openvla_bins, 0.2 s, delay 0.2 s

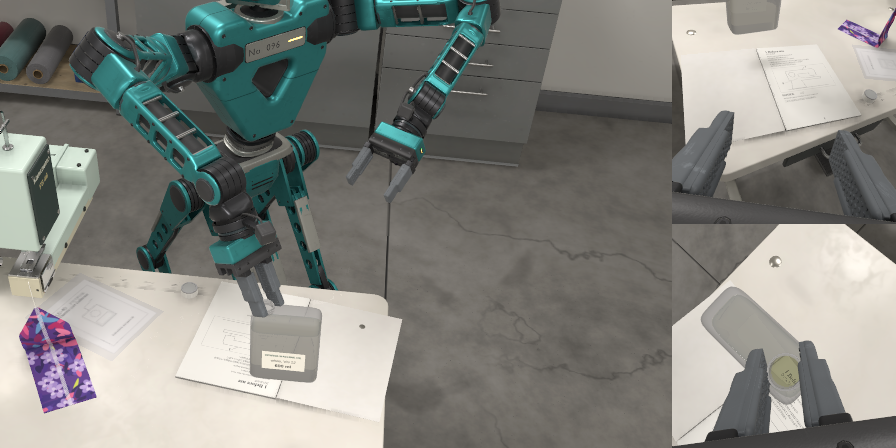R -109 125 1336, 31 90 29, -66 43 -62, 25. L 67 -73 1621, -54 80 -26, -81 -40 42, 76. Camera 1155, 7 -78 -62

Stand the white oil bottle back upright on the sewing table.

111 142 115 126 151 145 0 128 128 128 128 128 128 207
